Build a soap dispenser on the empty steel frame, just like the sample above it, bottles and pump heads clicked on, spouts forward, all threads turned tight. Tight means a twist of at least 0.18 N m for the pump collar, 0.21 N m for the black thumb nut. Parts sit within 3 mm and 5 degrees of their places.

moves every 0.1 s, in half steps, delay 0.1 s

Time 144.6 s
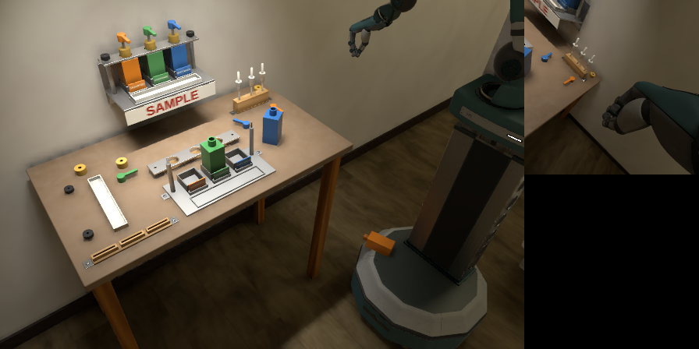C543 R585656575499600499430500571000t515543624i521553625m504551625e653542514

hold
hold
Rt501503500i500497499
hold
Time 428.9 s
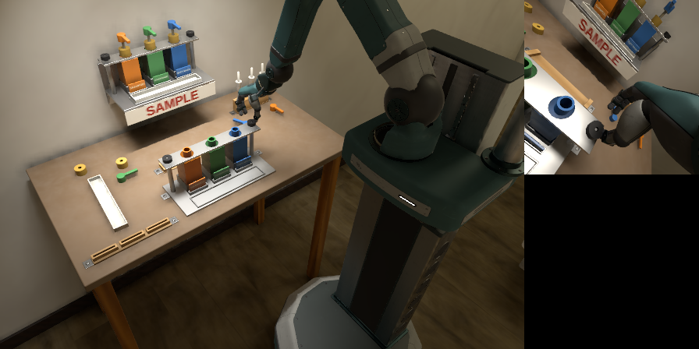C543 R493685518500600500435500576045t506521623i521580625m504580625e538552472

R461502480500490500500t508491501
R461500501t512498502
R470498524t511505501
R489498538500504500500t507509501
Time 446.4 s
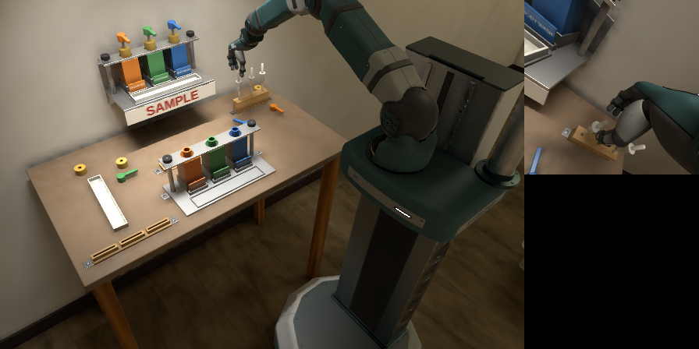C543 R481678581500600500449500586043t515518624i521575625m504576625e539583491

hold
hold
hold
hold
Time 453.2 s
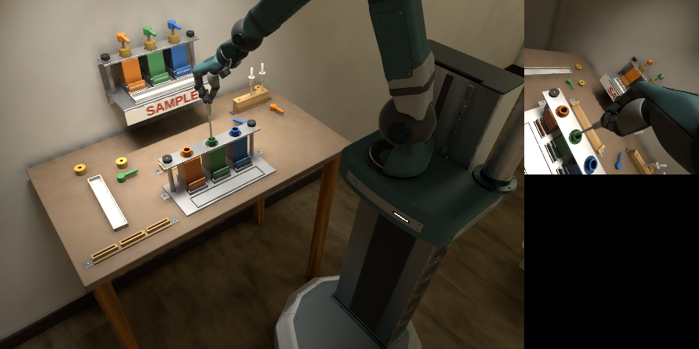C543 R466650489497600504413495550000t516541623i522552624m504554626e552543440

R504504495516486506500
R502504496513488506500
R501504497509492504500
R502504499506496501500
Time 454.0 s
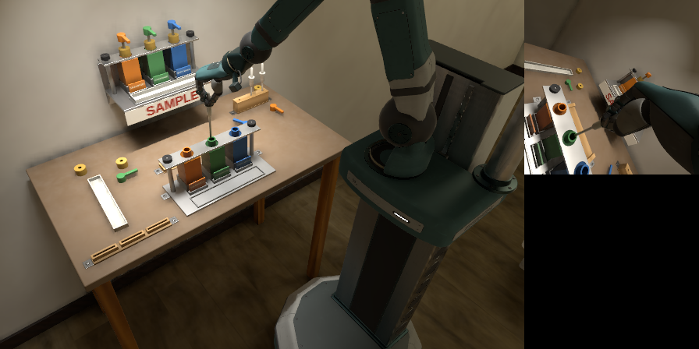C543 R466652488491598517409485539000t516541623i522552624m504554626e553542439

R500512500
R500506500
hold
hold
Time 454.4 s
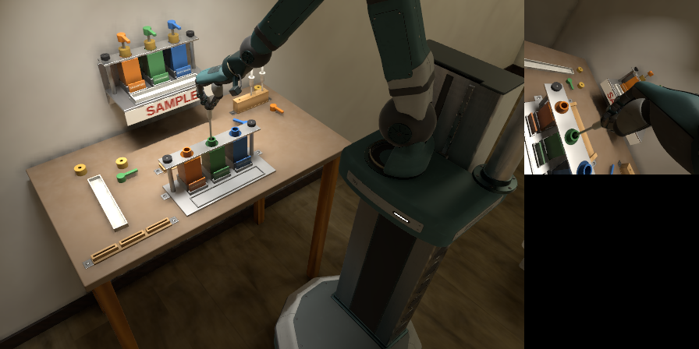C543 R466654488491598517409485539000t516541623i522552624m504554626e552543440

hold
R500530500
R500560500
R498580501
R500582500
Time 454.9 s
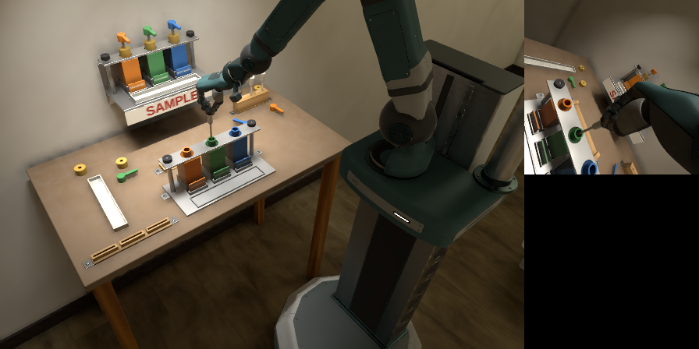C543 R466661488491598517409485539000t516541623i522552624m504554626e547545443

R502566499
R502548499
R500536500
R500530500
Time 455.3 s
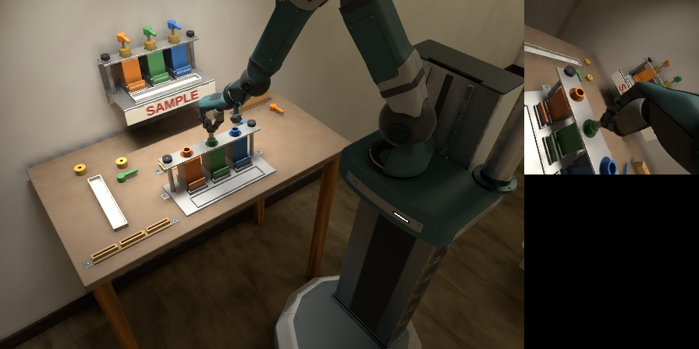C543 R466675488491598517409485539000t516541623i522552624m504554626e538552448

R500526500
R500518500
R500510500
hold
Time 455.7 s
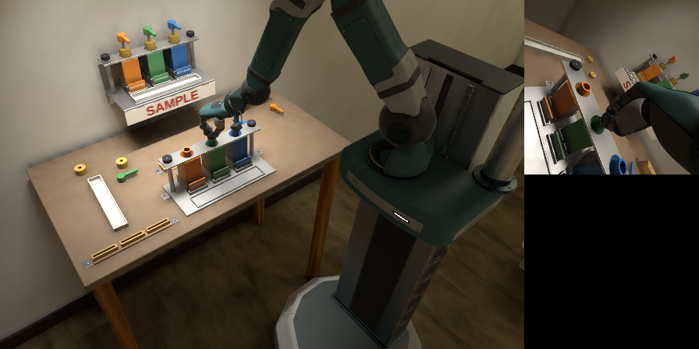C543 R466681488491598517409485539000t516541623i522552624m504554626e534555451

hold
hold
Rt500508497i499497499m500496498
R500502500t500499500i500505501m500504499
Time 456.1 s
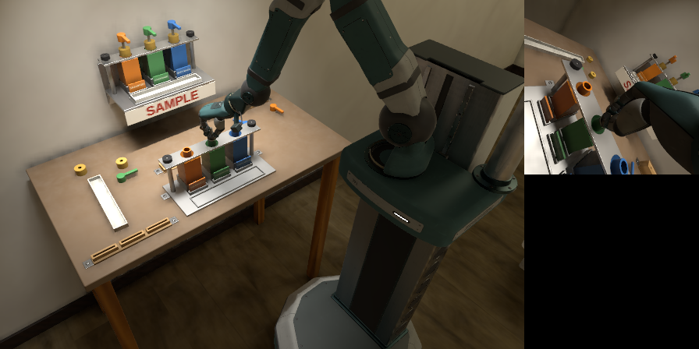C543 R466681488491598517409485539000t516541623i522552624m504554626e534555451

Rt499488501i500513501m500510499
R500498500t499484501i500516501m500513499
R499470506500502500500t499485501i499514501m500512500
R497442518500504500500t500492500i499506500m500506500
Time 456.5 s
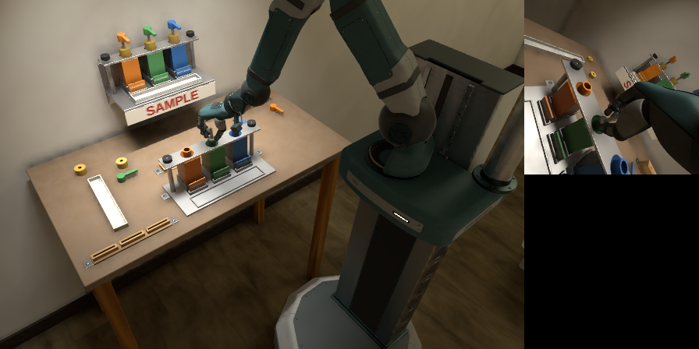C543 R466681488491598517409485539021t515530624i522565625m504565625e534555451

R496444550497510499500t500497500
R495462584496518498500
R495484603493520497500
R499496610494522499500
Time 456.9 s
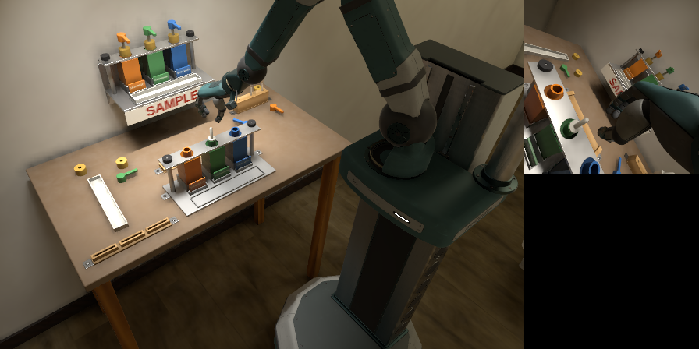C543 R465670501493599515413487548029t515525624i521569625m504569625e539551451

R506500610494522499500
R513502610494522499500
R518502610496520498500
R521502610497520499500
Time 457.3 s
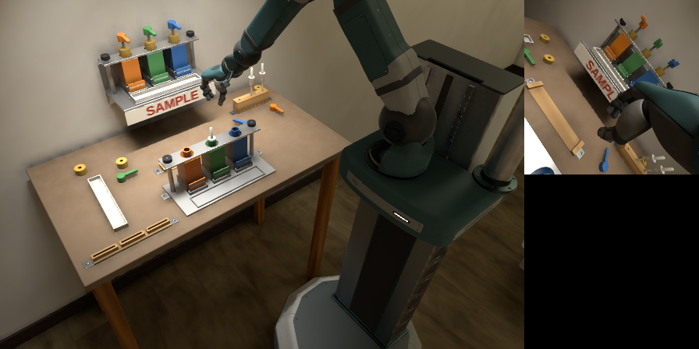C543 R467671524497599511422491562029t515524624i521569625m504569625e538557460

R527500609496520500500
R531500608496520500500
R535502606496520500500
R538502604496520500500
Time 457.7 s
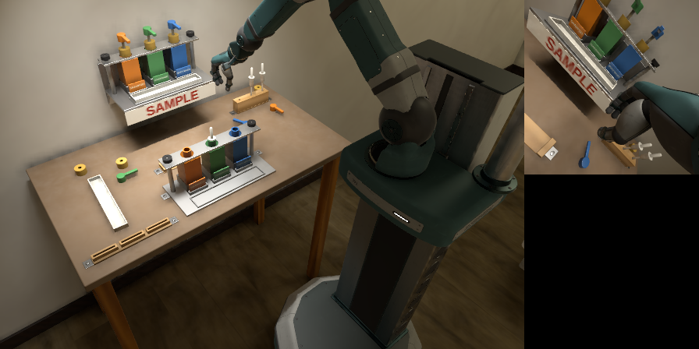C543 R472671547499600507432494573029t515524624i521569625m504569625e538563471

R544502602496520500500
R547500600496518500500
R549500599497518499500
R553504597497518499500
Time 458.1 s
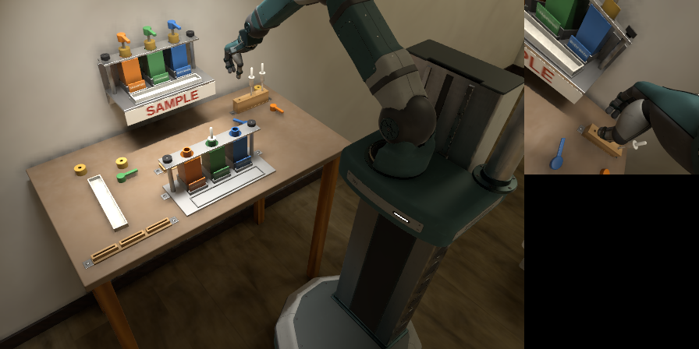C543 R481671568500600503444497582029t515524624i521569625m504569625e541571481

R554514591496518500500
R552524581496516500500
R538534556498512501500
R522540531
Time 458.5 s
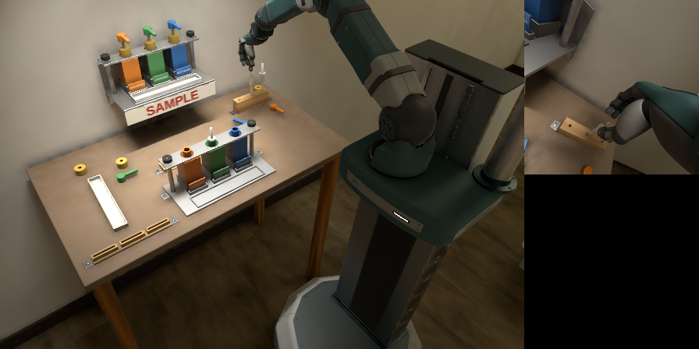C543 R491675586500600499454501589029t515525624i521569625m504569625e544582491

R510534512
R505522504
R501510502
R500504500500500500500
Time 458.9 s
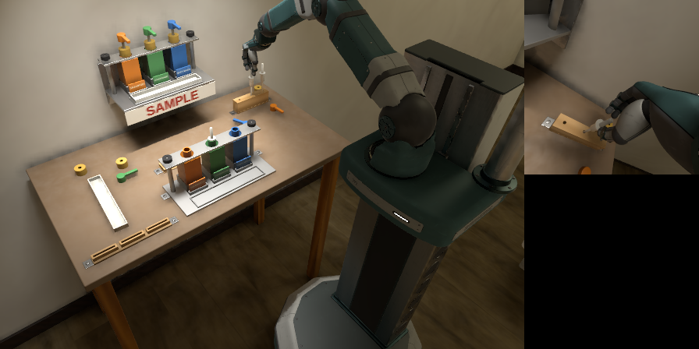C543 R493681589500600500456500590029t515525624i521569625m504569625e544588494

hold
hold
R502500499
hold
R500500500
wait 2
R500508500t500506500i500496500m500495500
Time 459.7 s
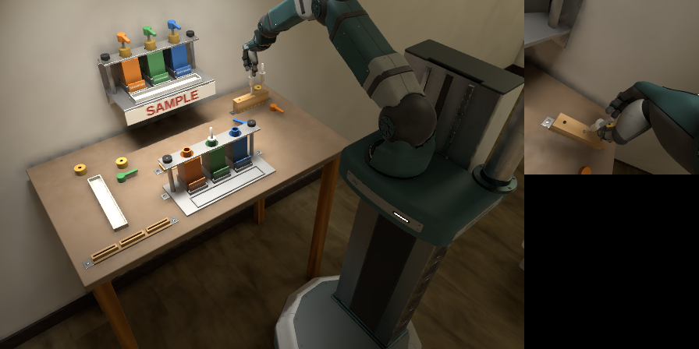C543 R493682589500600500456500590029t515525624i521569625m504569625e544588494

R500516500
R500516500i500496500m500495500
R500510500t500504500i500496500m500495500
R500506500t500504500i500496500m500495500
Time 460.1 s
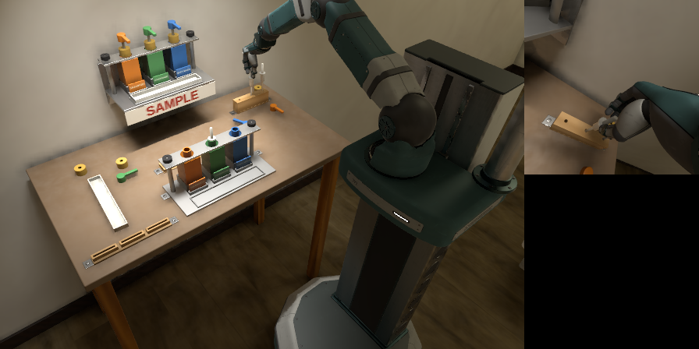C543 R493684589500600500456500590019t515530624i521564625m504564625e544590495

Rt500504500i500496500m500495500
Rt500504500i500496500m500495500
Rt500504500i500496500m500495500
Rt500505500i500496500m500495500
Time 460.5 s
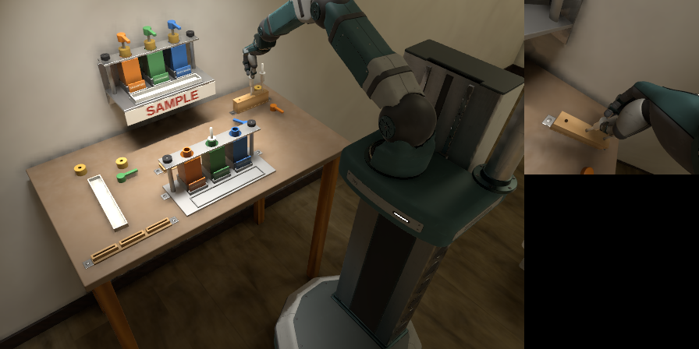C543 R493685589500600500456500590009t515535624i521559625m504558625e544590495

Rt500505500i500495500m500495500
Rt500505500i500495500m500495500
Rt500502500i500499500m500499500
Rt500506497i500497498m500499498
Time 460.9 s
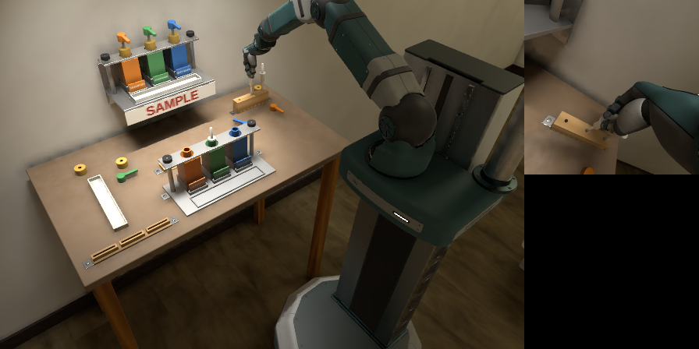C543 R493685589500600500456500590001t515538625i521556626m504553626e544590495

Rt501512495i500494497m500498498
Rt501513495i500492497m500496498
hold
R502494499t501506498i499495498m501497499
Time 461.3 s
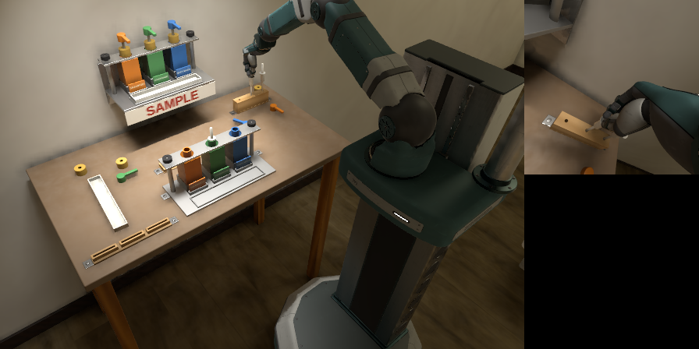C543 R493685589500600500456500590000t515541624i522555625m504553625e544590495

R502466499
R500436496t501506498
R489424476500498500500m500498499
R479432449500494500500
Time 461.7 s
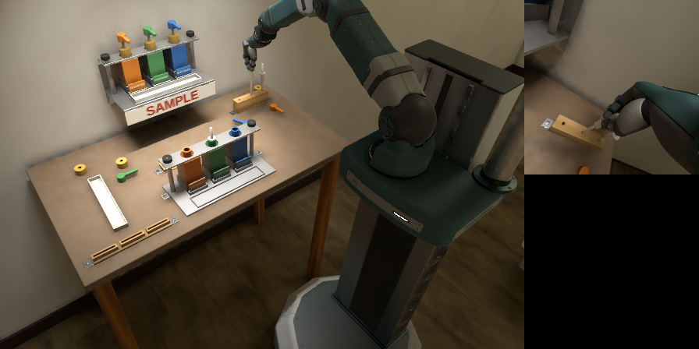C543 R493676588500600500455500590000t516540624i521555625m505552625e544586494

R471450426500490500500
R468464409500486500500t501509497i499493498
R467472400499486498500t501510496i499492497m500497498
R469472399499486498500
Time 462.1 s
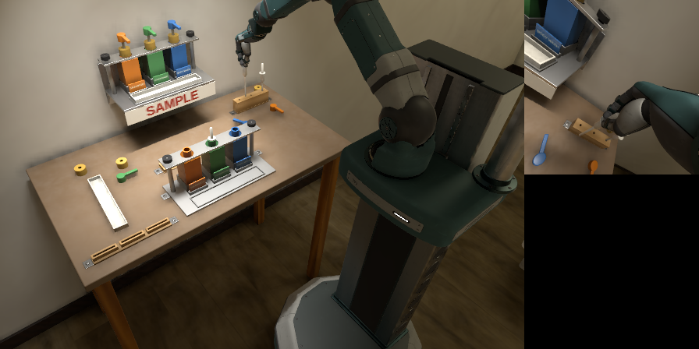C543 R487666571500600501448499586000t516541624i521556625m504552625e544572484

R473472399499486498500
R476472396499486498500
R480472394499486498500
R483472392500484500500
